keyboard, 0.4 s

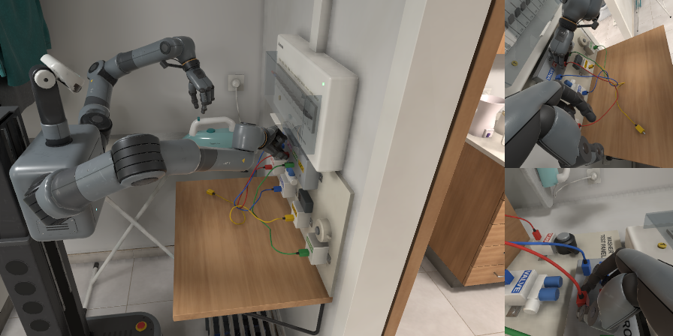R 118 544 1047, 71 68 19, -5 -22 97, 6, tips 16 30 123, 25 61 125, 6 45 63, -14 43 56. L -174 483 1272, 1 100 7, -72 -4 69, 18, tips 16 -22 123, 26 -70 124, 6 -44 75, -13 -41 66. Base. Camera 815, 2 50 87, 100 -3 0

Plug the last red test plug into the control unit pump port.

R> z9 thumb 1 -9 0 index 1 11 0 middle 0 -1 4 ring 0 -1 4 L> r1
